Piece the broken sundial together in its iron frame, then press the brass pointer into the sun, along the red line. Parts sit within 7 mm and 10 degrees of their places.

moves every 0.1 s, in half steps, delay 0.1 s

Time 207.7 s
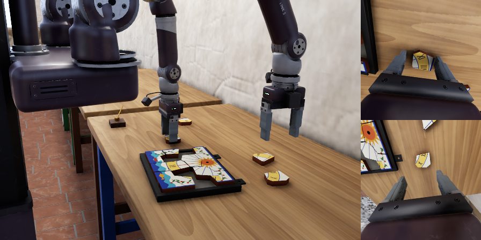C517 R566575459500600500594500534078e528462442 L492604537500600500465500594073e479479529

L500506500
hold
hold
hold
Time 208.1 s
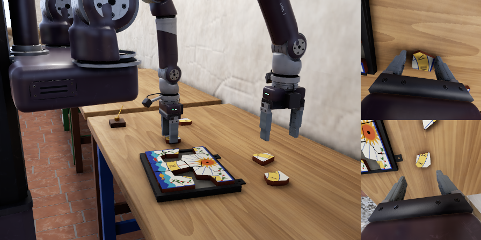C517 R566575459500600500594500534078e528462442 L493606537500600500464500593073e479480529

L498498498
hold
hold
hold
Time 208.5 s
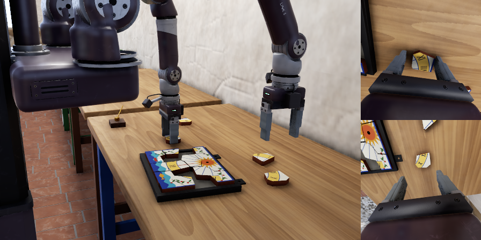C517 R566575459500600500594500534078e528462442 L492605537500600500464500593073e479480529

hold
hold
R498498502 L498498502
R498498502
hold
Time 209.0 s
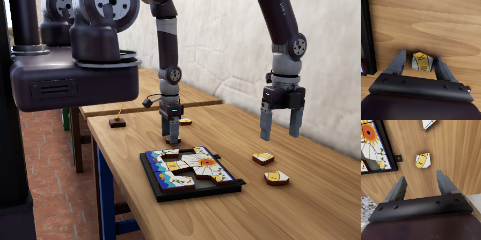C517 R566575460500600500594500534078e528462442 L492605537500600500464500593073e479480529

hold
L495498505
L494498511500498500500
hold
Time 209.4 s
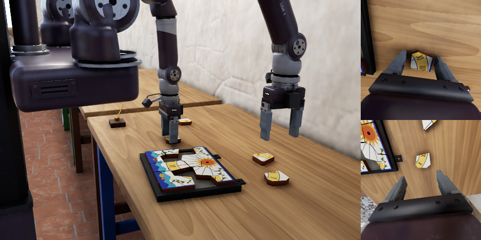C517 R566575460500600500594500534078e528462442 L492605538500600500464500593073e478480530

hold
L498498500
hold
L498498500500500500469
hold
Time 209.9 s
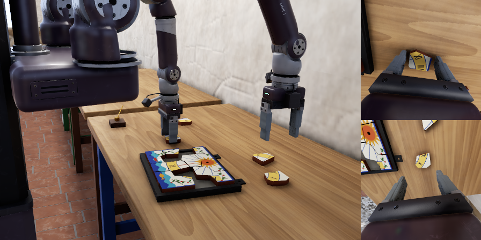C517 R566575460500600500594500534078e528462442 L492605539500600500463500593065e478480531

hold
hold
hold
hold
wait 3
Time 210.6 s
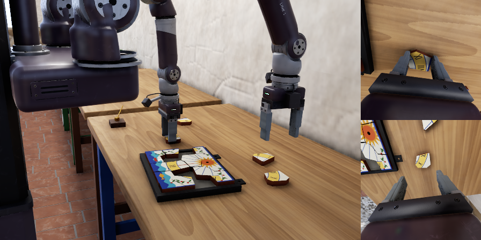C517 R566575460500600500594500534078e528462442 L492605539500600500463500593055e478480531

hold
R500556502 L498482498
R499608504 L499464496
R499612508500500498500 L505458483500502500500
R502580511 L511460463500504500500
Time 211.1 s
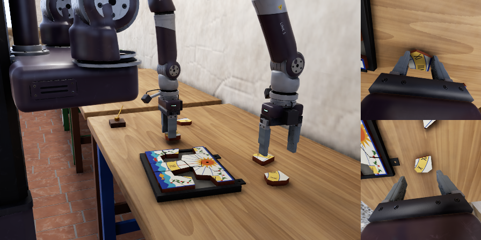C517 R566591461500600500594501534078e532476444 L492600537501600500464500593055e478475529

R500556510 L516468432500508500500
R499544506 L523476405500510500500
R498532502 L530486390500512500500
R498524498 L535494386500512500500
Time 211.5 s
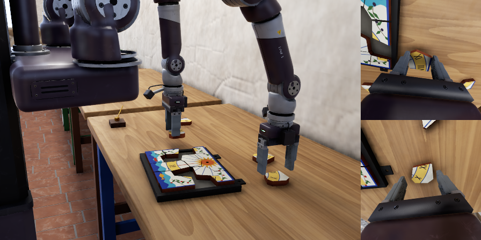C517 R566601462500600500594500534078e533485446 L497595520500600501470499595055e482470514

R500518500 L532498392498510500500
R500512500 L525500407498510500500
R498506500 L518500432498508500500
L511498459
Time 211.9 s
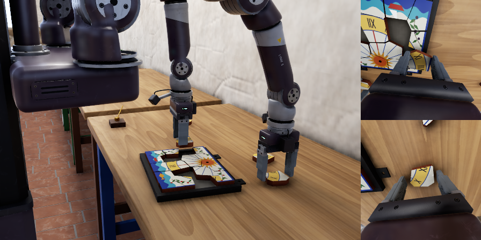C517 R567605462501600500594499534078e534488446 L504595499500600500477500597055e485470499

R498498502 L506504481
R498498502 L501508494
L498508500
L498506502500502498500
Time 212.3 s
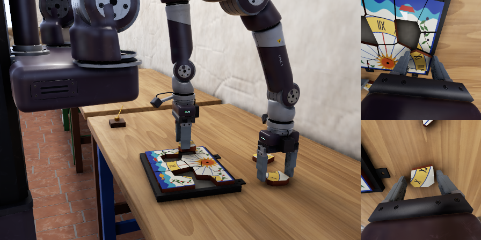C517 R567605462501600500594499534078e534488446 L504596498500600500477500597055e486471497

hold
L498500500
hold
hold
hold
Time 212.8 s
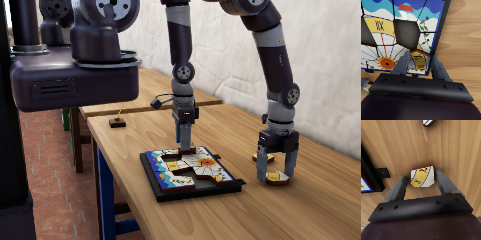C517 R567605462501600500594499534078e534488446 L504597498501600500478500598055e486472497

L498500500500498500500
L498504500
L498506500
L498508500
L498510500
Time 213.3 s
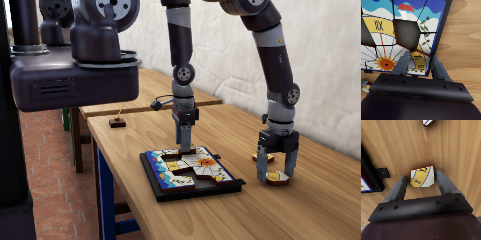C517 R567605462501600500594499534078e534488446 L504599498501600500477500597055e487474497

L498510500
L496510499
L496508499
hold
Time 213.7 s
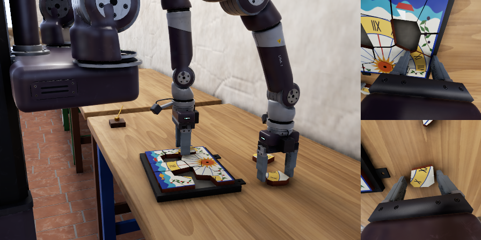C517 R567605462501600500594499534078e534488446 L504601498501600500477500597055e487476497

hold
hold
R498498500500500500470 L498498502500500500510
L498498502500500500503
hold
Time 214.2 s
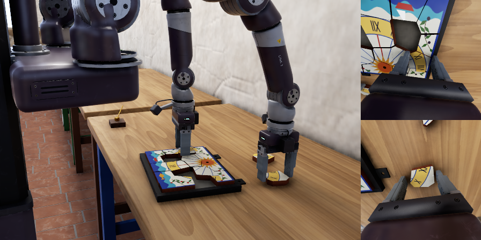C517 R567605462501600500594499534061e534488446 L504601498501600500477500597065e487476497

hold
hold
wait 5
R498480500 L498486500500500500512
R496464501500498500500 L500476502
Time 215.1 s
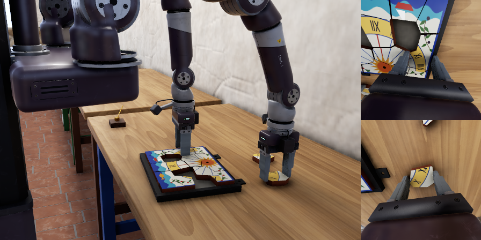C517 R567604462501600500594499534061e534487446 L504600498500600500477500597060e487475497

R489458504500486500500 L499480516500498500500
R480464507500468500500 L497492538500494500500
R468476510500442500500 L499498571500492500500
R454488516500418500500 L500500600500490500500
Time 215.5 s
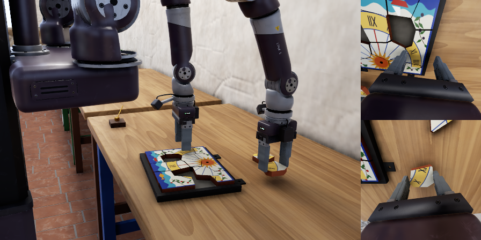C517 R562597464501600501580499561061e531480447 L504598508500600500473500596070e486473504

R448488519500404500500 L501500616500488500500
R444484518500398500500 L500500622500486500500
R444486518500398502500 L500506624502486498500
R444494518498398502500 L498512622502486500500
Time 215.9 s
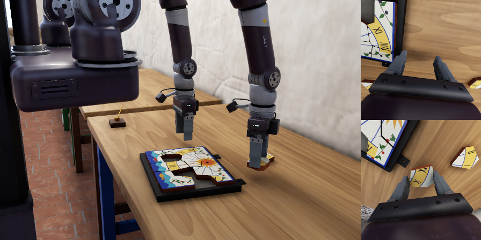C517 R551595468501600501518499598061e526475451 L505599534501600499464501593070e483475522

R444498518500396500500 L500510624502486500500
R444498518500398500500 L502504624502486500500
R438498519500398502500 L502500622502486500500
R427498521500396502500 L502498622502486500500
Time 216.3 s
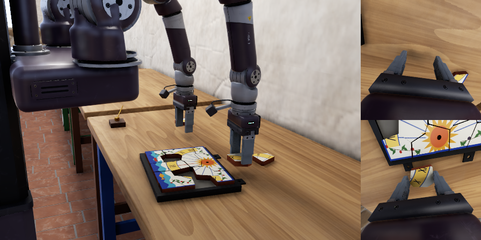C517 R538595472501600500446500584061e521472456 L505600560500600499454501589070e478481538

R407498530500398500500 L502498624502486500500
R388498536500398500500 L502498622502486498500
R375498540500396500500 L500500614502488498500
R373498540500398502500 L501500598504490501500
